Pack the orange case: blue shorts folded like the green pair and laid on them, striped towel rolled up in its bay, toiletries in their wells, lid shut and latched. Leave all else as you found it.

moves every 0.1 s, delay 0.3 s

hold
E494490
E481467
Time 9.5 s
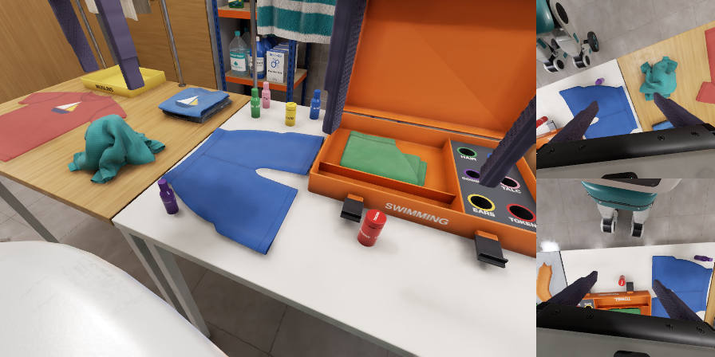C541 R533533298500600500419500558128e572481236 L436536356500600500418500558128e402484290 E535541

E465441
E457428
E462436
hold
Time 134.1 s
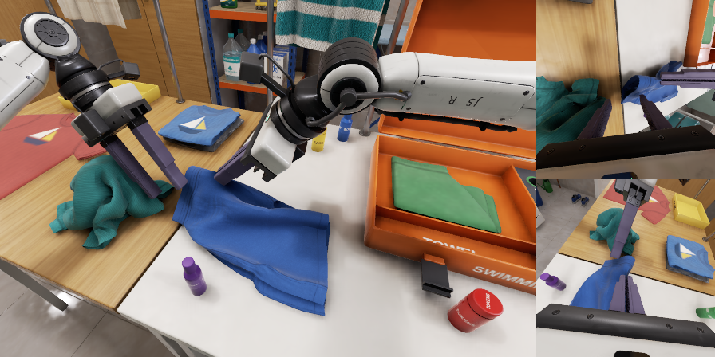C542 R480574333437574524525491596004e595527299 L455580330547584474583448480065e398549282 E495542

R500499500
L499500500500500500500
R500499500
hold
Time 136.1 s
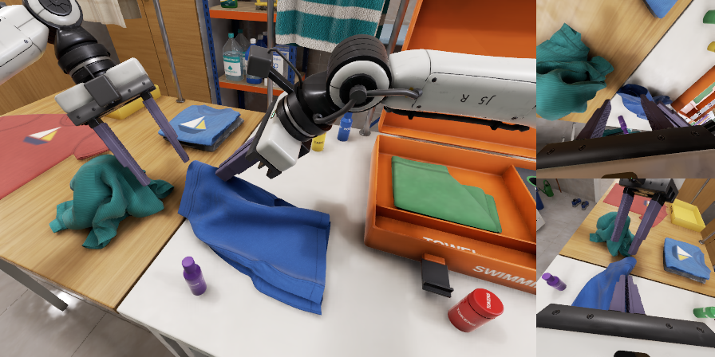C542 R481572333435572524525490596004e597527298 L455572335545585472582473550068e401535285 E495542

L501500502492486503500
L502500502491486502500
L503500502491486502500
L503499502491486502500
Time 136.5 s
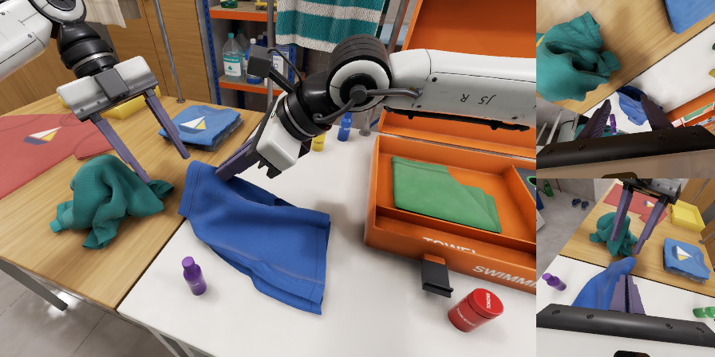C542 R481571333435572524525490596004e597527298 L455571336543586473572485567068e402534286 E495542

L502500502491486502500
L503500502492487502500
L503499502492486502500
L503499502491486503500e501498499
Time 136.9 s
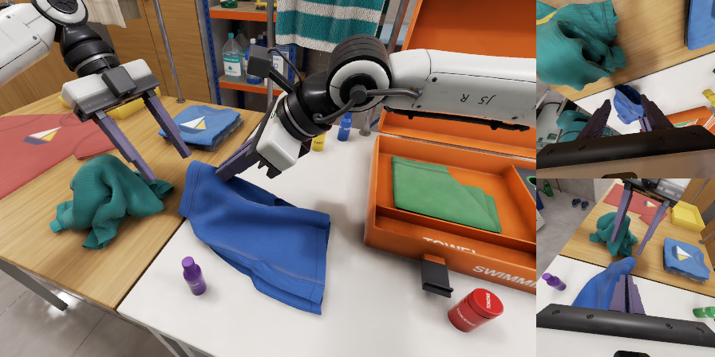C542 R481572333435572524525490596004e597527298 L457571337548583471553500585068e404534287 E495542

L503500502491486502500
L504500501491486502500
L503499500491486502500
L502499500492487502500
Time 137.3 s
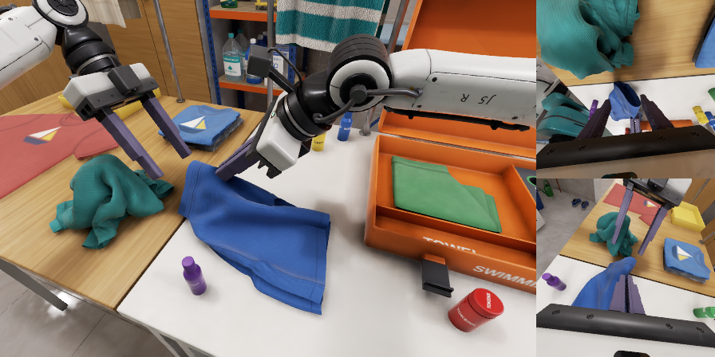C542 R481571333435572524525490596004e597526298 L458571338551581470534513593068e405534287 E495542

L503500500492487502500
L504501500495492501500
L504502499
L505504498500500500500
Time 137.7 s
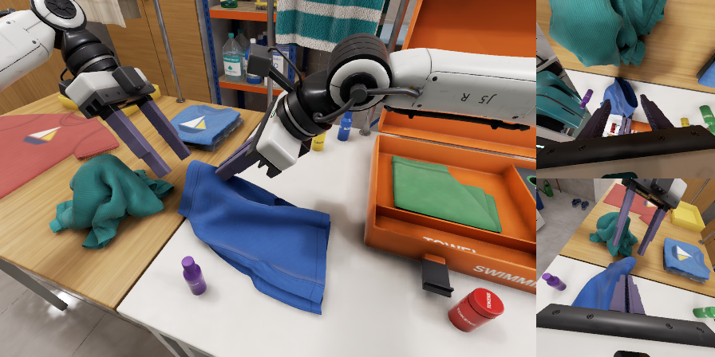C542 R481571333435572524525490596004e597526298 L459571338555578471513527596068e404534287 E495542

L506506497
L507508496e497501499
L508510496
L509511496
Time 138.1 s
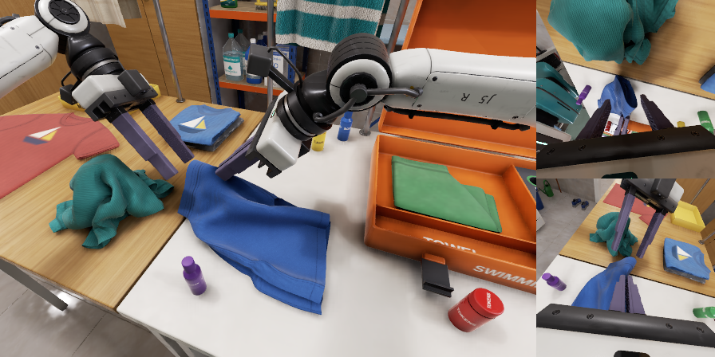C542 R481571333435572524525490596004e597526298 L461572338556578471508530595068e403535287 E495542

L510513495
L511513495
L512514494
L512514493
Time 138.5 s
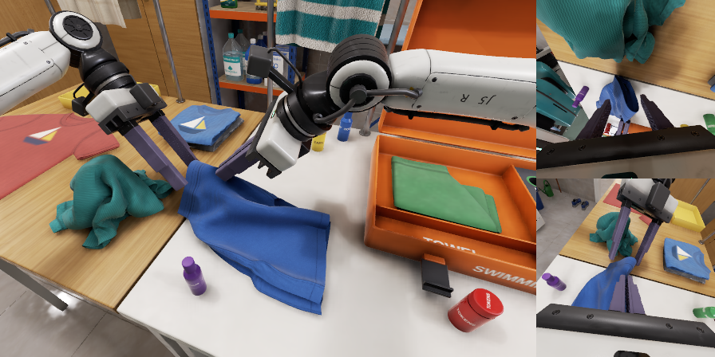C542 R481572333435572524525490596004e597526298 L465577335555578471508530595068e402537286 E495542

L511513494
L506508496
hold
L500500500
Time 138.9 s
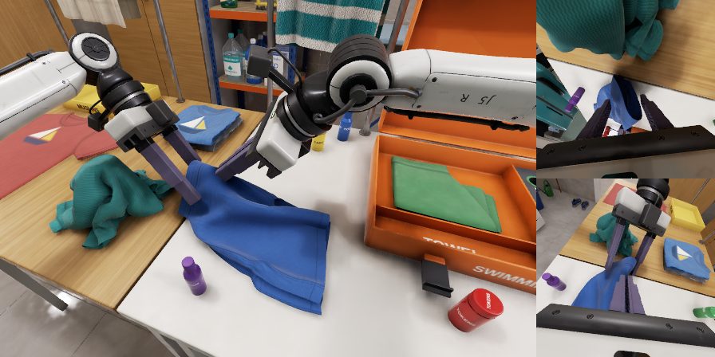C542 R481572333435572524525490596004e597527298 L471583333555578471508530595068e401541285 E495542

hold
L500500500500500500488
hold
hold
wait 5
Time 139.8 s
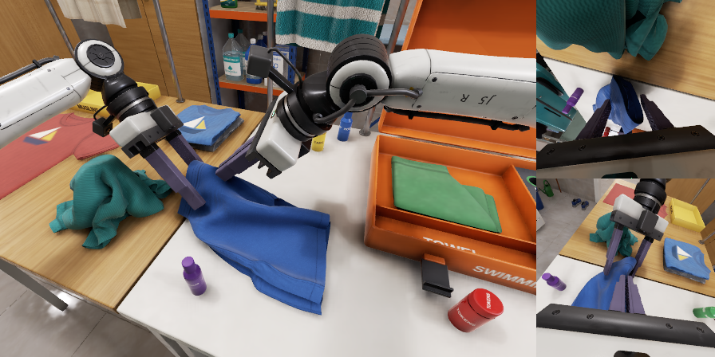C542 R481572333435572524525490596004e597526298 L472585332555578471508530595068e401542285 E495542

L500500500500500500490
L500500500500500500490
L500500500500500500493
hold
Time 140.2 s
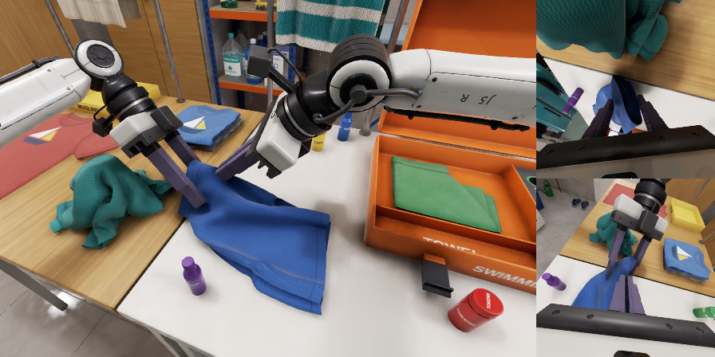C542 R481572333435572524525490596004e597526298 L472585332555578471508530595056e401542285 E495542

hold
L500500500500500500504
L500500500500500500490
L500500500500500500503
L500500500500500500490
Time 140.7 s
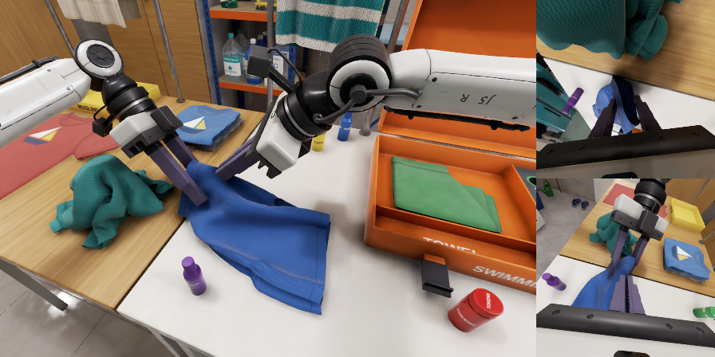C542 R481572333435572524525490596004e597526298 L472585332555578471508530595039e401542285 E495542

hold
hold
hold
hold
L500500500500500500497
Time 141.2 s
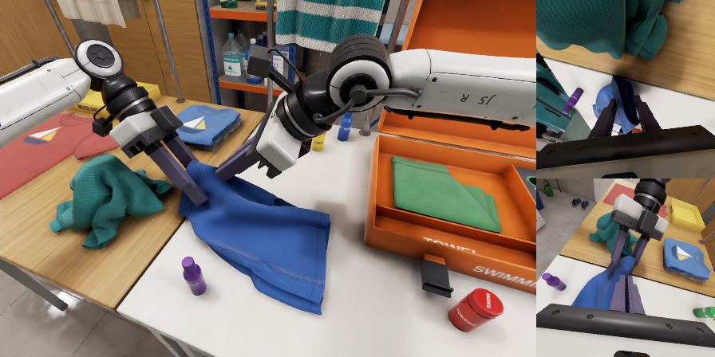C542 R481572333435572524525490596004e597526298 L472585332555578471508530595042e401542285 E495542

hold
hold
L500500500500500500490
L500500500500500500490
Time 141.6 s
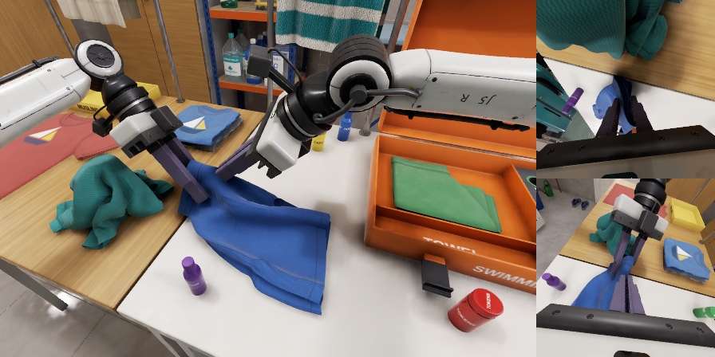C542 R481572333435572524525490596004e597526298 L472585332555578471508530595026e401542285 E495542

L500500500500500500496
hold
hold
hold
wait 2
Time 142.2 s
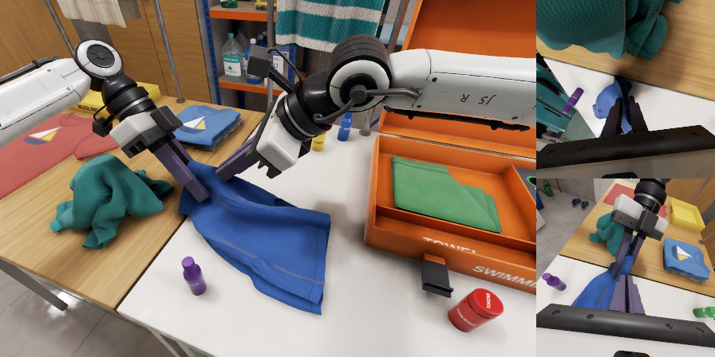C542 R481572333435572524525490596004e597526298 L472585332555578471508530595017e401542285 E495542

L500500500499499500500
L500500500497494503500
R500501500 L500500500495488505500
R500501500499500499500 L500500500494486505500
R500502500 L500500500494486506500
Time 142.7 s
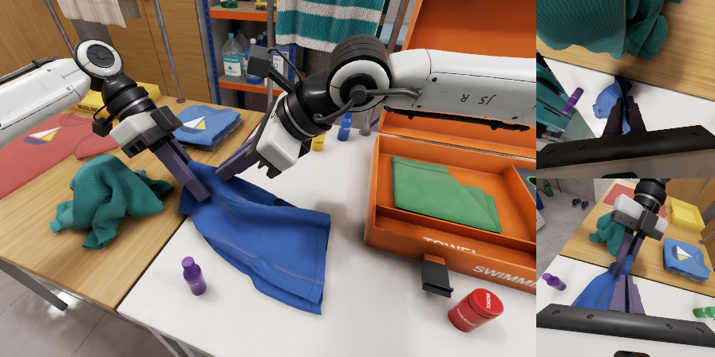C542 R481572333435572524525490596004e597526298 L472585332556578471508530595013e401542285 E495542

R500502501500500499500 L499500500494486506500e494492496
R500502500500500498500 L499500499494485506500
R499502500 L499500499494485506500
R500503501499500499500 L499500499494486505500
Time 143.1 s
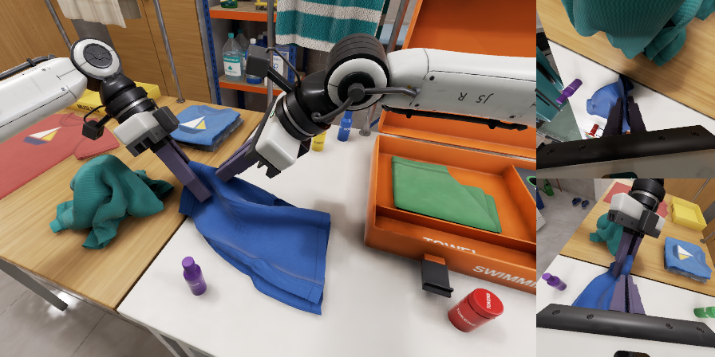C542 R481572333436573524525491596004e597526298 L472585332554580475486538591013e399541284 E495542

R500503501499500499500 L499499498493486505500
R499503500500500498500 L499499498493486506500
R499504500 L499499497494486506500
R500504501500500499500 L499499497494486506500
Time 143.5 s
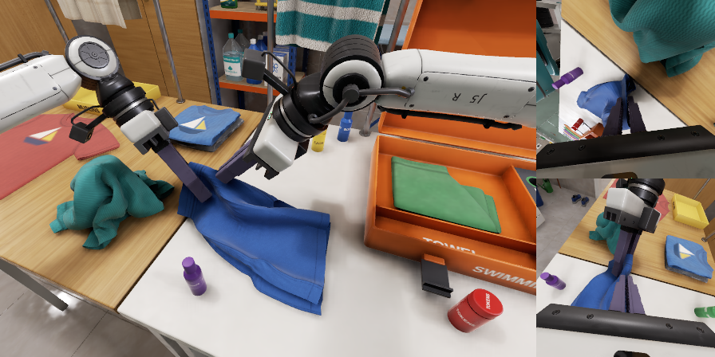C542 R481573334437574523525491596004e596526298 L471585332552583479465543583013e396539282 E495542

R500504501499500499500 L499499497494486506500
R499504501499500499500 L499499497494485505500
R499505501 L498499496494485505500e497492498
R499505501500500498500 L498499496493486506500e498489497
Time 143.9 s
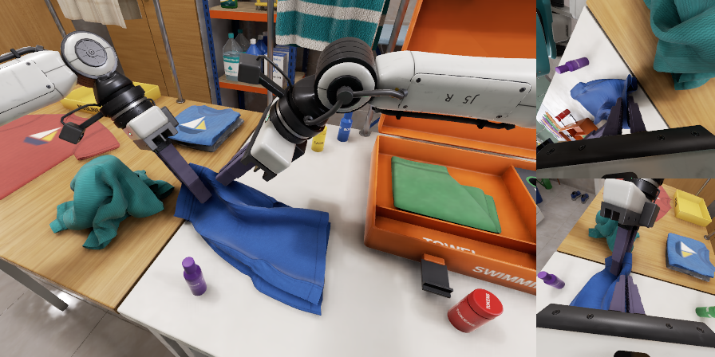C542 R481575334439576523525491596004e594526299 L471585330548586482441547566013e395536282 E495542

R499506501 L499499496493486506500
R499506501499500499500 L499499495494486506500
R500505501499500499500 L499498495494486505500
R500505501 L498499496494487505500
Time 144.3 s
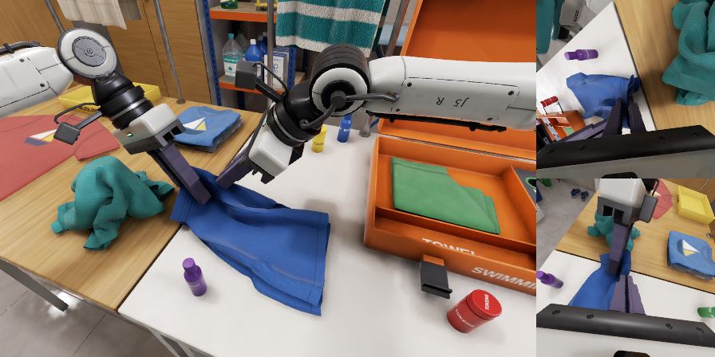C542 R480577334440577522525491597004e593527300 L470585329545588485426547549013e394533280 E495542

R499504501500500499500 L499499497496492503500
hold
hold
hold
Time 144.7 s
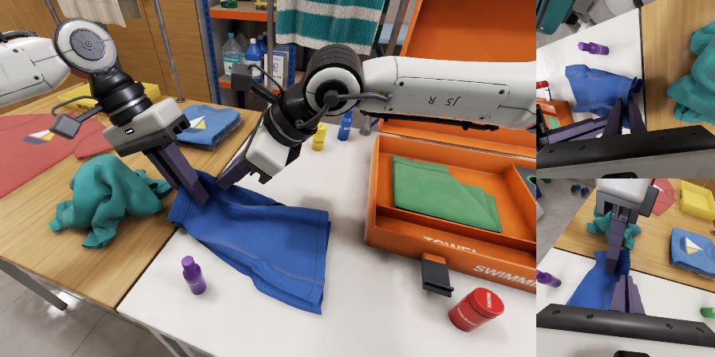C542 R480579335442578521524492597004e592527300 L469583327541590485414543526013e394530280 E495542

L501504500
L503507499
L503507499
L502505499
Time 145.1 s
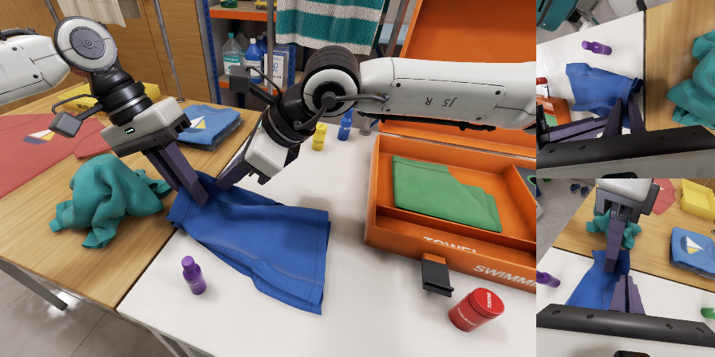C542 R480579335442579521524491597004e591527301 L469583326540590485412542521013e394529280 E495542

hold
hold
L500500500500500500494
L500500500500500500494
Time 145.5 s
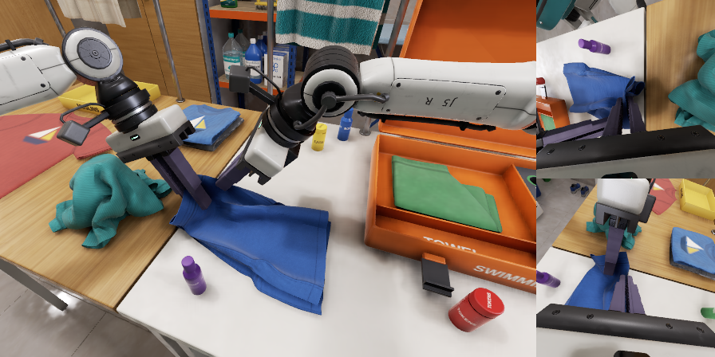C542 R480579335442579522524491597004e591527301 L470586326540590485412542521013e394531280 E495542

L500500500500500500494
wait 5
L500500500500500500490
hold
hold
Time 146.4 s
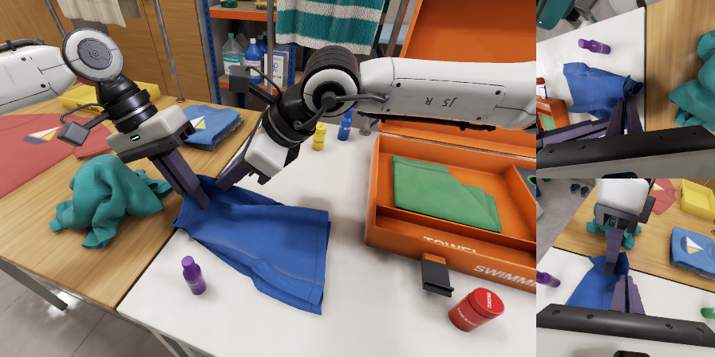C542 R480579335442579521524491597004e591527301 L471586326540590485412542521006e394531280 E495542

hold
R500499500500500500510
hold
hold
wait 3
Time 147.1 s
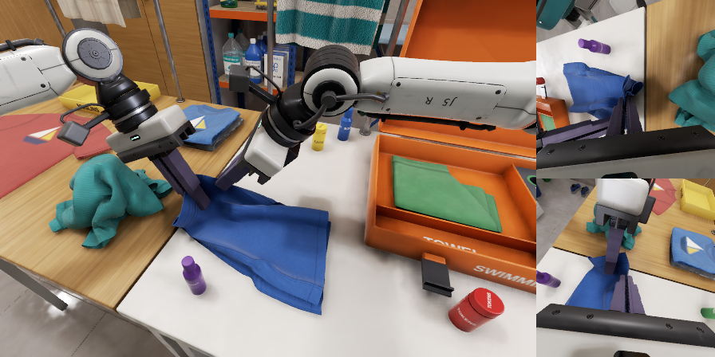C542 R480579335442579521524491597012e591527301 L471586326540591485412542521005e394531280 E495542

R501501500500500500514
hold
R500500500
hold
R501498500
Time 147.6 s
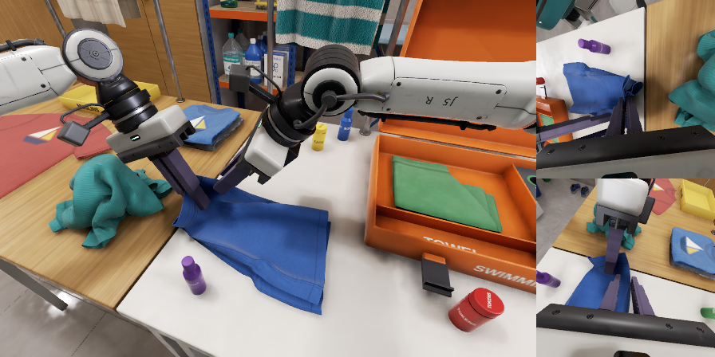C542 R480579335442579522524491597028e591527301 L470586326540591485412542521005e394531280 E495542

R503496499
R507492499
R512487498
R515483498
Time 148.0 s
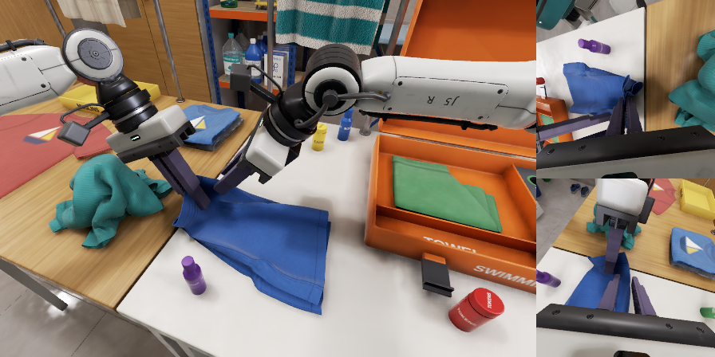C542 R480579335442579522524491597028e592527300 L471586326540591485412542521005e394531280 E495542

R517481498
R519481496e515490490
R520481496
R521482496500500499500 L501499499
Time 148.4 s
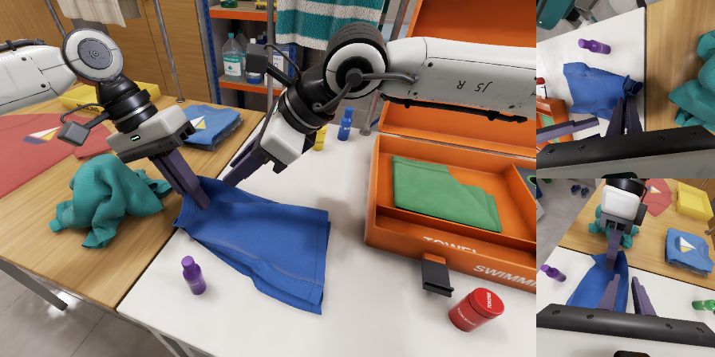C542 R486572334442578522524491597028e596525298 L471586326540590485412542521005e394531280 E495542

R523484495499501496500 L503497499498500499500
R525484494499501495500 L505492499497500499500
R527484493500501495500 L507488498497500499500
R531484492500501494500 L510483498498500499500
